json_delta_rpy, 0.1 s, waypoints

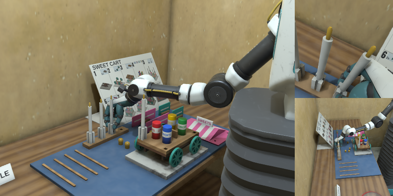R 629 -262 64, 10 28 -96, 94 -34 0, 17, tips 15 32 124, 24 63 125, 7 63 125, -10 40 61, -21 40 55. Base. Camera 91 795 617, 32 -88 -34, -93 -36 3

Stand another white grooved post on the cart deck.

{"arm": {"position": {"x": 0.1, "y": -0.2, "z": 0.5}, "rotation": {"roll": 0.0, "pitch": 0.0, "yaw": 0.4}, "grip": 0.02, "thumb": {"thumb_x": 1.0, "thumb_y": 15.0, "thumb_z": -4.5}, "index": {"index_x": -1.0, "index_y": -7.1, "index_z": -2.0}, "middle": {"middle_x": -0.6, "middle_y": -7.3, "middle_z": -2.7}, "ring": {"ring_x": 0.0, "ring_y": 1.0, "ring_z": -3.5}, "little": {"little_x": -0.1, "little_y": 1.0, "little_z": -2.4}}, "base": {"forward": 0.0, "left": 0.5, "turn_left": 0.0}}
